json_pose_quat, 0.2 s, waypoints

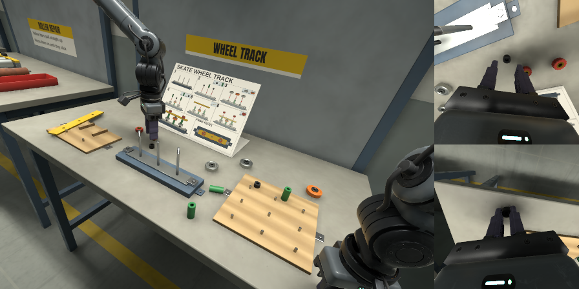R 149 -529 860, 0 0 -100, -28 96 0, 18. L 395 79 903, 0 -1 -100, 56 83 0, 38. Base. Camera -109 -365 1255, 82 30 -49, 41 -90 14
{"right": {"position": [0.149, -0.529, 0.860], "rotation": [0.001, -0.140, 0.990, -0.001], "gripper": 0.018}, "left": {"position": [0.395, 0.079, 0.903], "rotation": [0.002, 0.293, 0.956, -0.002], "gripper": 0.038}, "base": [0.000, 0.000, 0.000]}

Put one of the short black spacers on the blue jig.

{"right": {"position": [0.150, -0.528, 0.872], "rotation": [0.001, -0.137, 0.991, -0.001], "gripper": 0.000}, "left": {"position": [0.395, 0.079, 0.904], "rotation": [0.001, 0.299, 0.954, 0.001]}}
